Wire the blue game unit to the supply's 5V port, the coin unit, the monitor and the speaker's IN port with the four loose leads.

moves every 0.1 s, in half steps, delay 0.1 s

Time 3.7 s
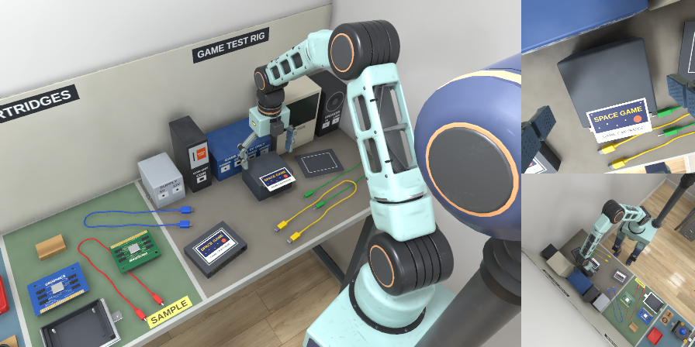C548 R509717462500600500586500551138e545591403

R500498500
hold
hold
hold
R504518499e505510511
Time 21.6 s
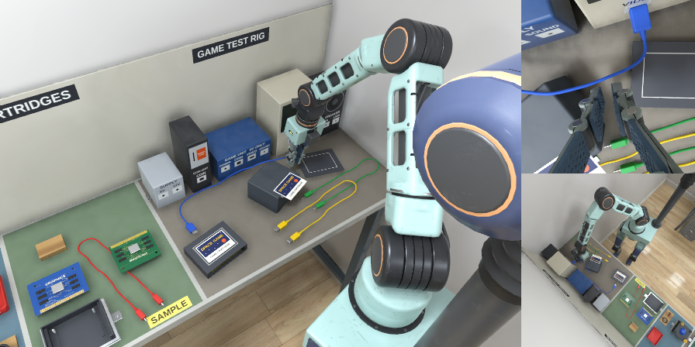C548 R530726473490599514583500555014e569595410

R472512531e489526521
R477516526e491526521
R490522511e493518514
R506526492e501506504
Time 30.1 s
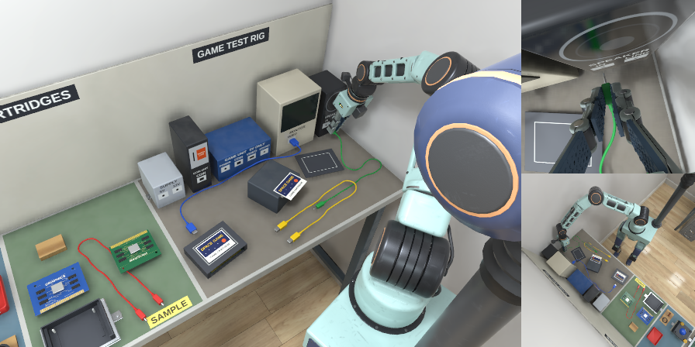C548 R566727512481594528583501555011e597616418

R492498516
R488500519502500500500
R485498522504500501500
R483498525
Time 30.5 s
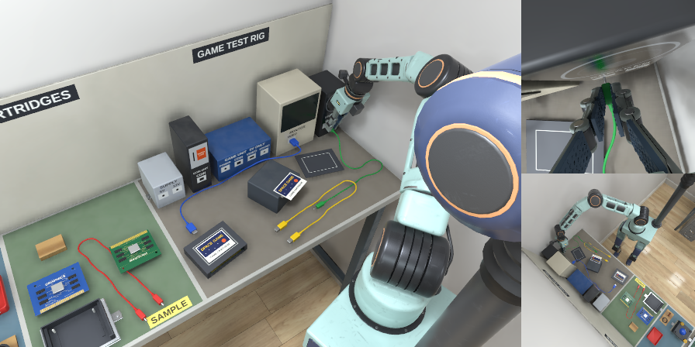C548 R564727515481594527584501555011e595619420

R480496529505500503500
R484496527
hold
R490498517
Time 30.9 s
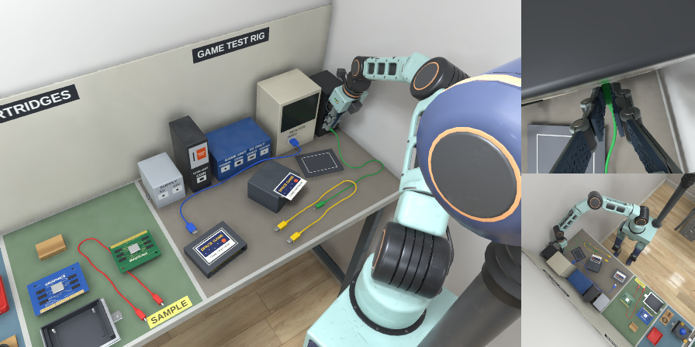C548 R564727516481595527584501555011e593621421

R494498510506502501500
R497498503504500501500
R501498498502500500500
R501498498
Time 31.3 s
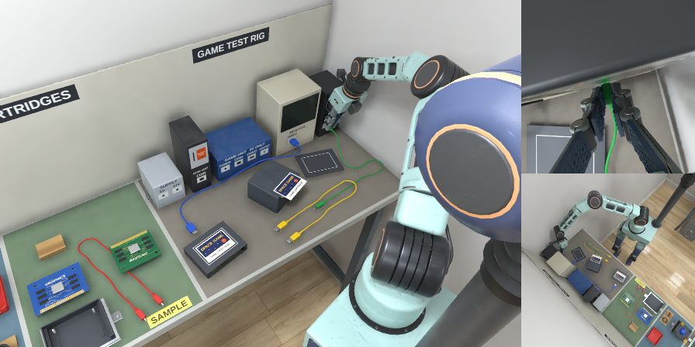C548 R564727516481594528584500555011e594620421

R501498498500500500500
hold
hold
R500500500
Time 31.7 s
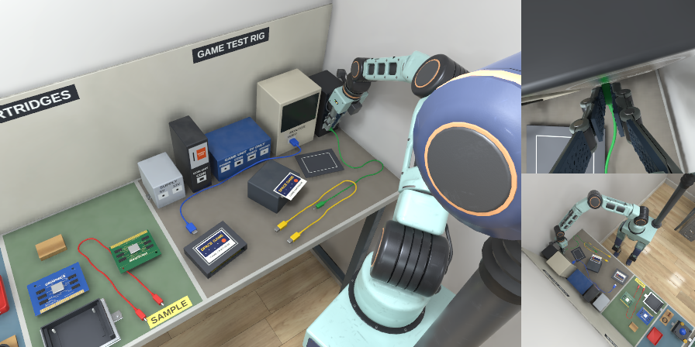C548 R564727516481594528584500555011e594619420

R500500500500500500513
hold
R500500500
hold
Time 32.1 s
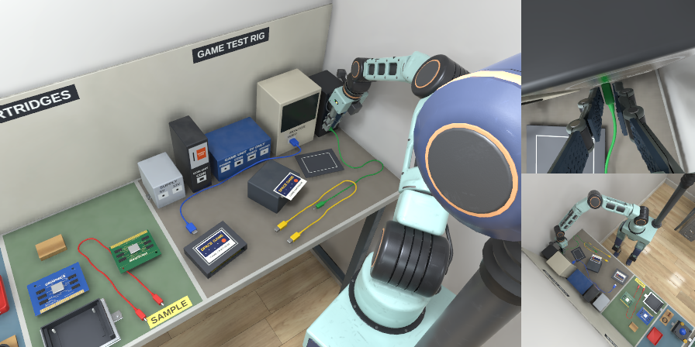C548 R564727516481594528584500554022e594619421

hold
hold
R506474490
R509446477
R500432457498500499500
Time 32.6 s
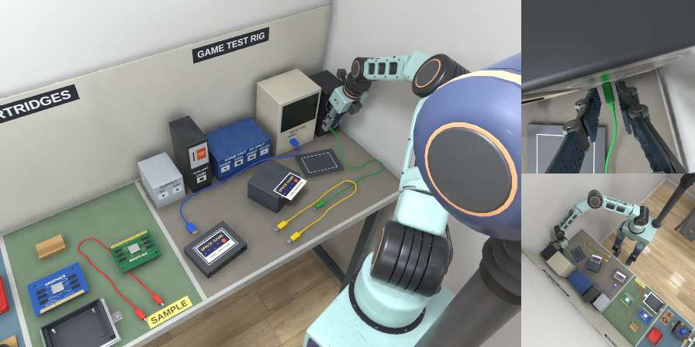C548 R564725516481594528584500555024e594617420

R479438439495500497495e498430459
R447456424493500496500
R424476413490498494493
R411486410490498494500
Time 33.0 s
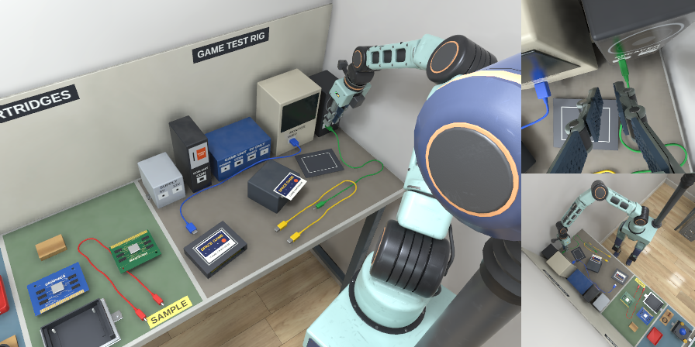C548 R559712503483595526584500554019e593602411

R411488412490500494500
R406490416488500493497
R400492425488500493500e440478490
R393498439486500493500e438494500
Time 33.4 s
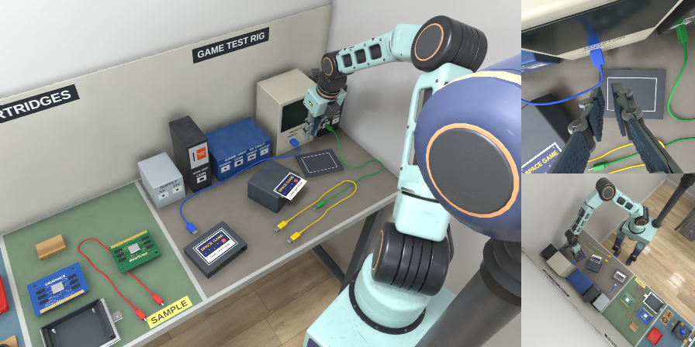C548 R539709484488597519583499555012e579590405

R388502451486500493500e429506511
R384506460488500493500e426518518
R389510465488498493500
R420534476491498496500
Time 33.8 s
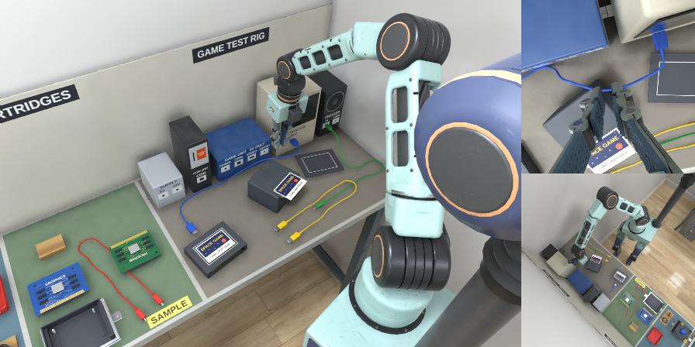C548 R514709472494599510584500555013e564591406

R456556490496500499500
R483562498
R492552502500500500500
R496546501
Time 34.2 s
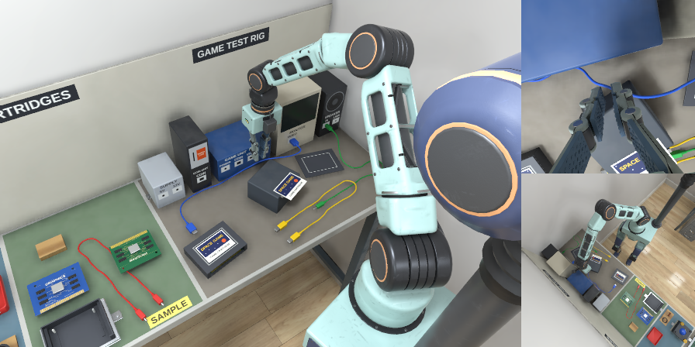C548 R502719469496600506583500555013e555599412

R497542503
R497540503
R497540503
R495540503
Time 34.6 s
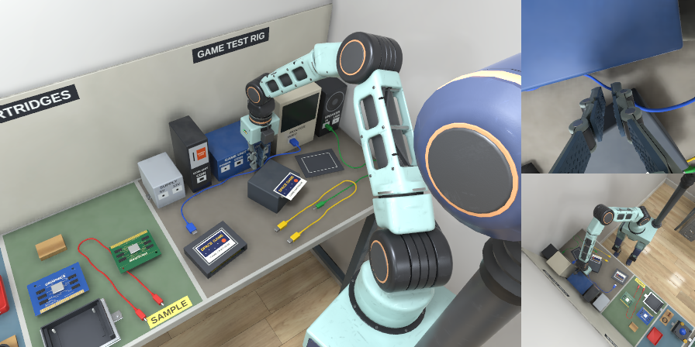C548 R501729469496600505583500555012e552604415

R495534503
R494522499
R495504497
R497478495502498501500
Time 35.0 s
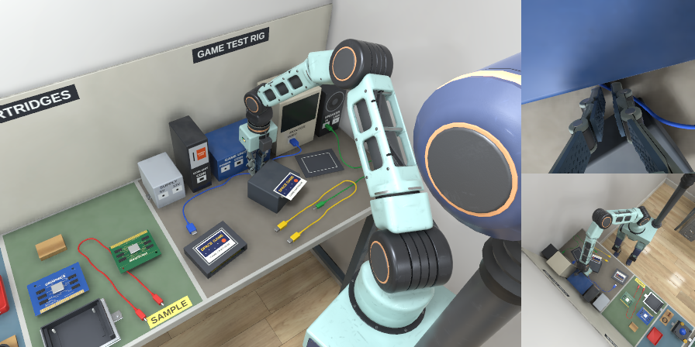C548 R500736470496600505583500555013e550608417

R496452491502494501500
R495426489502492501500e523456476
R495414487502490501500
R497426488502492501500
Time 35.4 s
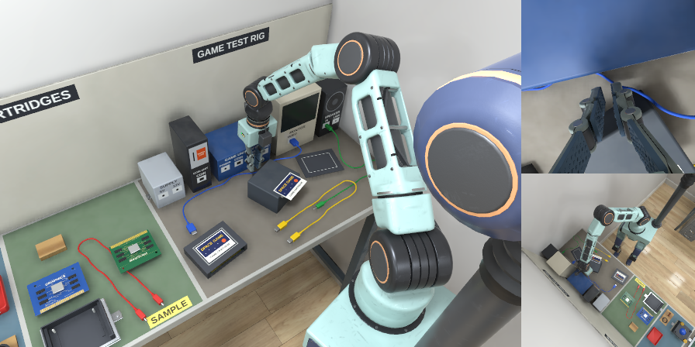C548 R499726468495600507581500558012e552602414

R498450490500494502500
R497476497
hold
hold
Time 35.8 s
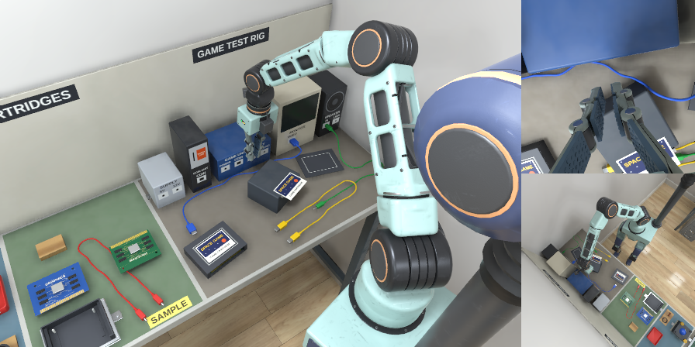C548 R499714466493599508578500562013e555595409

hold
R493500487500486500500
R487498470502470501506
R479498456502454501500
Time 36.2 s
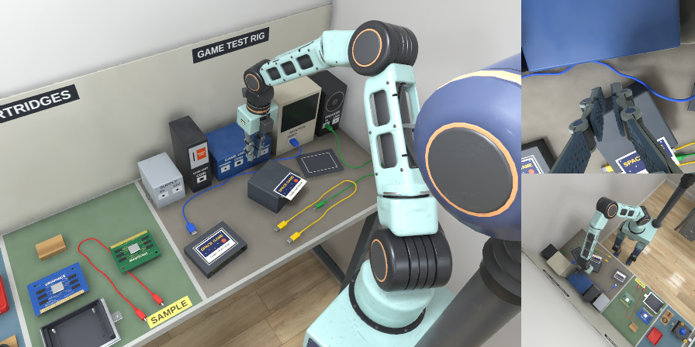C548 R498714465493599508576500565013e555595409

R474496444500442502509
R472498441501438504500
R473498439501434504504
R473496437501434504500e522502505
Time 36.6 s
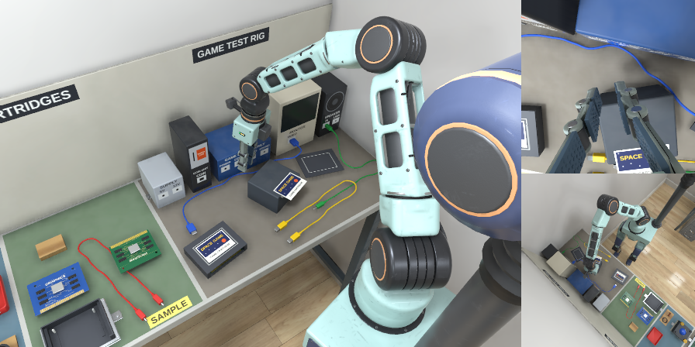C548 R492714454488599506543500590022e558592407

R471496437499434504504
R471498437499434502500
R471498437499434502504
R470498435497434503500
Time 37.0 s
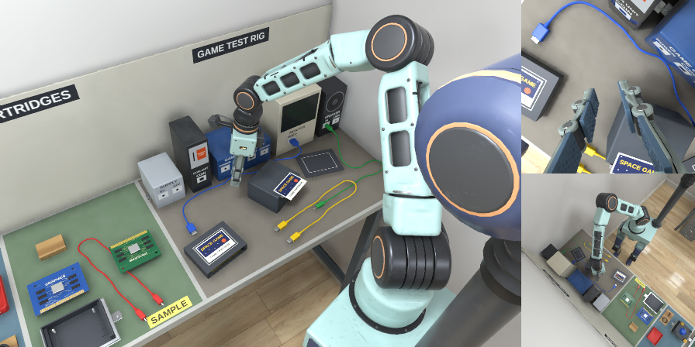C548 R486713439484599500493499600031e562593408

R471496437497434505503
R469498440497434503500
R469498446497434503500e494534526
R467498455497434503500e489540529
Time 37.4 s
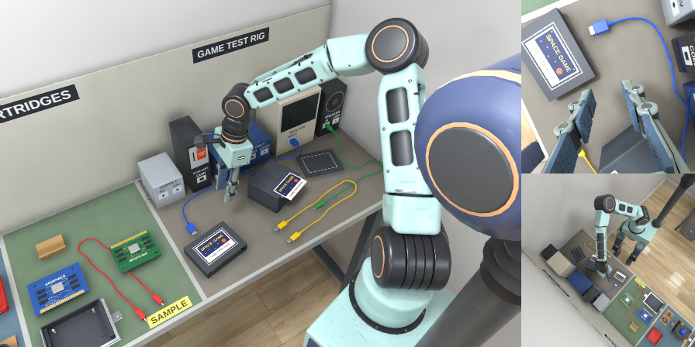C548 R479712425485598490445500584038e562596411

R464498461497434503500
R459500467496434501500
R459500473496436501500
R459500475496434501500
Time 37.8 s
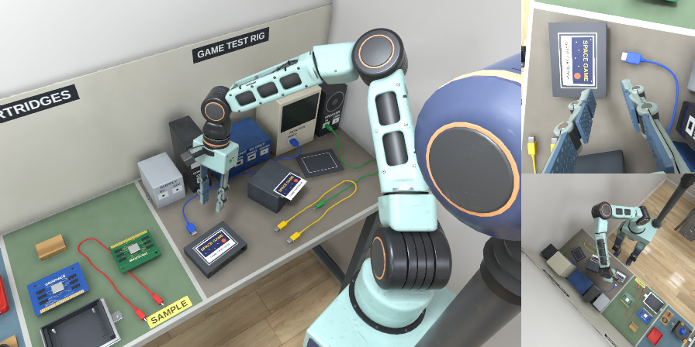C548 R471712416491598482411500546038e557605417

R457500475497434503500
R458502479498436500500
R458502489498434500500
R458502520496434501500e437556503
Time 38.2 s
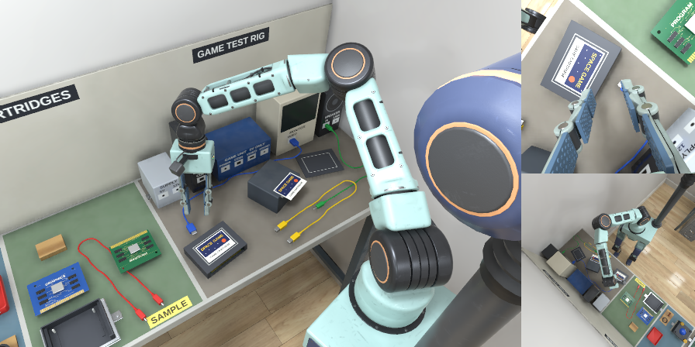C548 R462712411501597477400501498038e544615419

R462508546496438499500e432564500
R471534550496450499500
R482556537498466500500
R494560520500484500500
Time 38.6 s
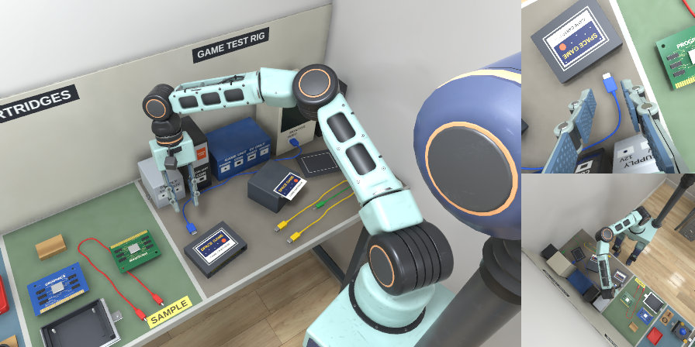C548 R454715418512597477411500454038e530628419

R501550506
R502528500502500501500
hold
hold
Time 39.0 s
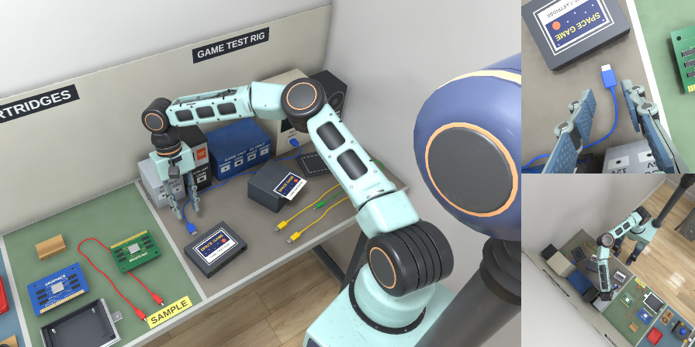C548 R453726421514596478415500447038e527634420

hold
R502520491
R506540482500498500500
R508546482
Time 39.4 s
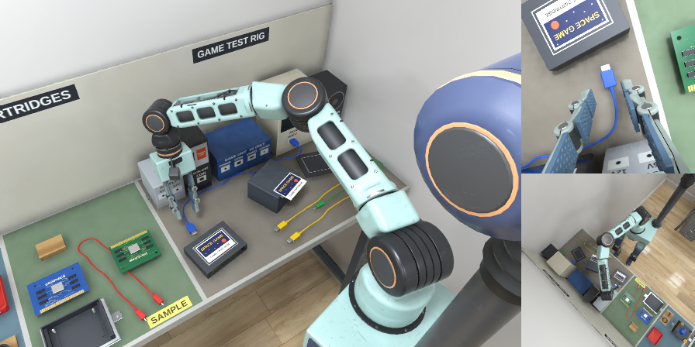C548 R454727420514597478415500448038e527634420

R507540486500498500500e501522506
R504534493
R501528496
R502518500
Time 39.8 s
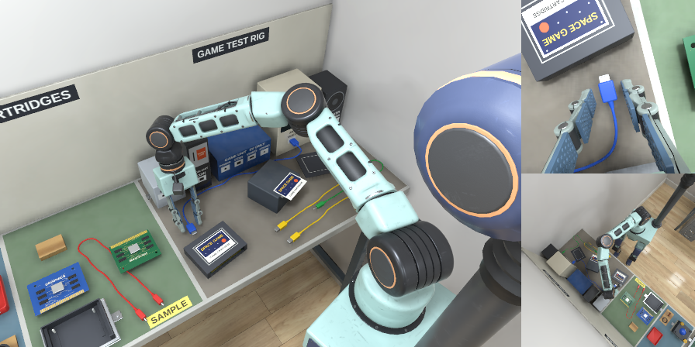C548 R455736417514597478416500446038e527639421

R500506500
hold
R500500500500500500462
hold
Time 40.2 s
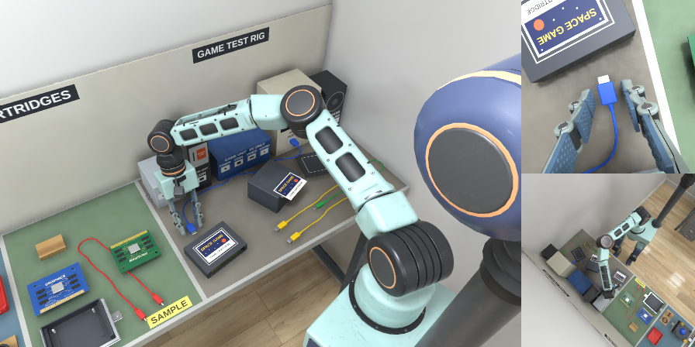C548 R455738417514597478416500446038e527640421

hold
hold
hold
hold
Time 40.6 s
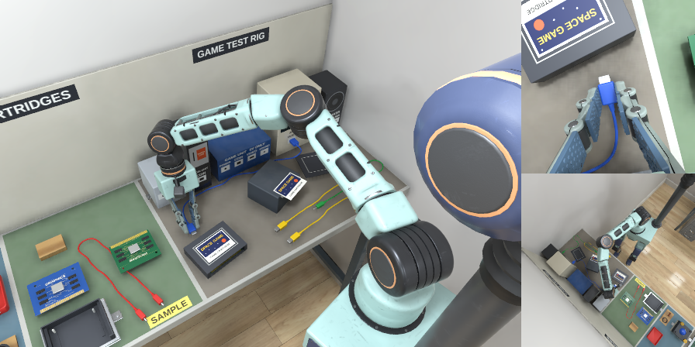C548 R455738417514597478416500446020e527640421

hold
hold
R500474500
R500450498
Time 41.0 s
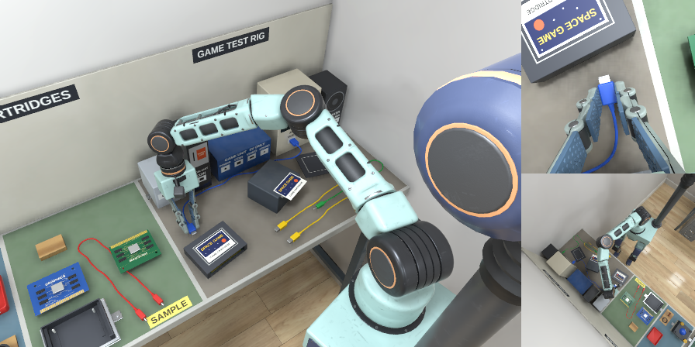C548 R455738417514597478416500446020e527640421

R504440489500506500500
R507442478500514500500
R511452460500530500500e534458504
R517466449498546500500
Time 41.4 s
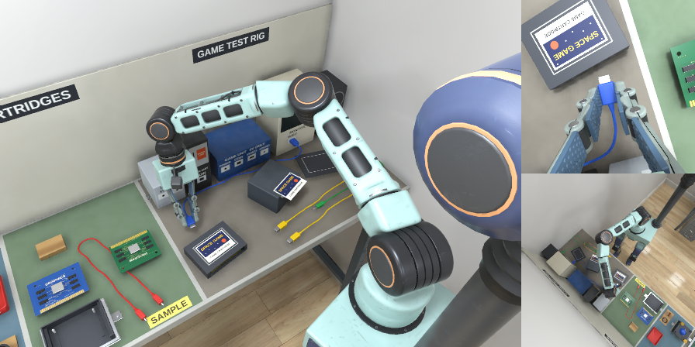C548 R456725413512597478412500453020e530631420

R520482471498556499500
R518490498498562499500
R515496513500566500500
R516496515500566500500
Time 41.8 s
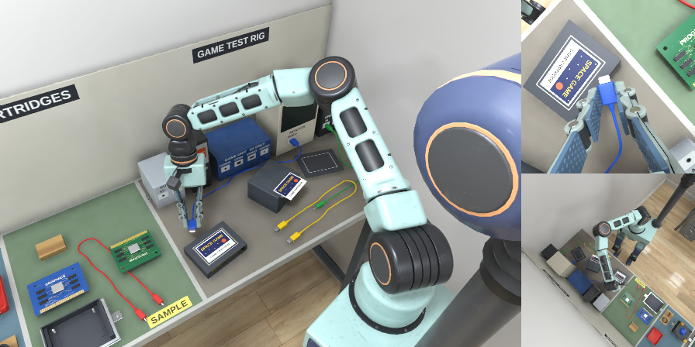C548 R460721408501597474400500496020e540622421

R518496514500566500500e545470500
R518496514500564500500
R516496515500564500500
R516496517500566500500
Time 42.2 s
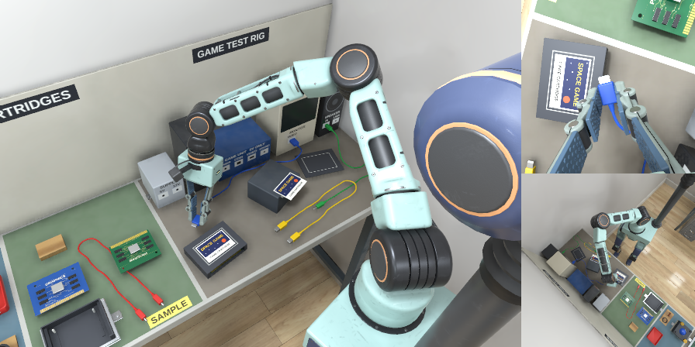C548 R464720412488597477410500544020e550615421

R517498519500566500500
R516498523500564500500
R515498529500564500500
R515500536500566500500e504462474
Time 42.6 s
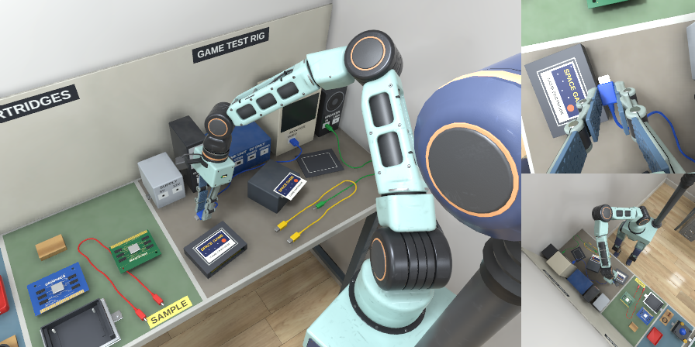C548 R467720416478596485443500582020e555605416

R514502540500566500500e496466474
R513502544501566498500e487466472
R511502545501564498500e480468470
R511502545502564500500
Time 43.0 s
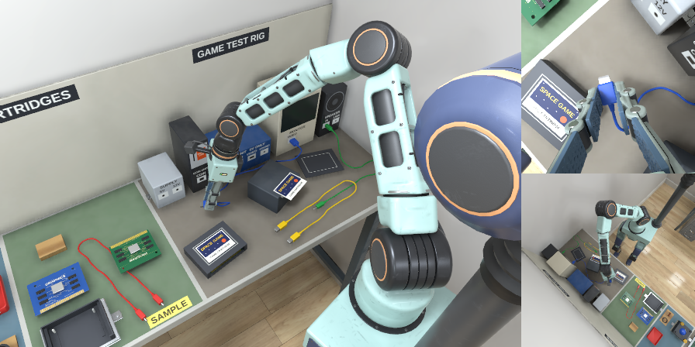C548 R470720425474597497489500599020e555597411

R514502548500566502500
R517504554500566500500
R521506561502564500500
R525510570502564500500
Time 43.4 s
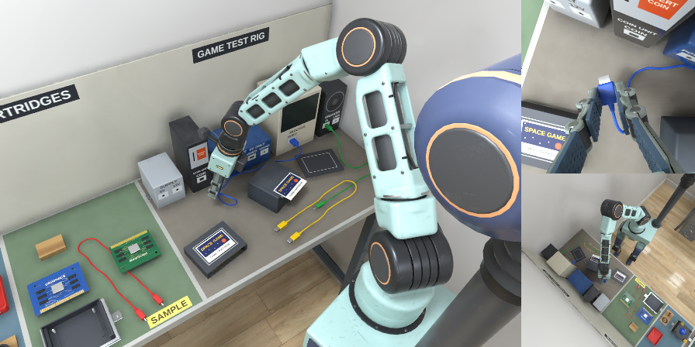C548 R473721437475596509538501592020e549591404

R529512577502564500500
R532514583502562500500
R538512573500548500500
R546510565500534500500
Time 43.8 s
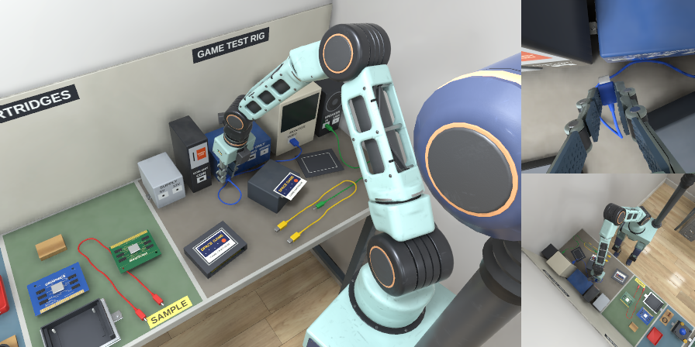C548 R480724454483596520576500565020e541592402

R556506554502518500500
R561502547502506500500
R564502542
R561502539500500500500
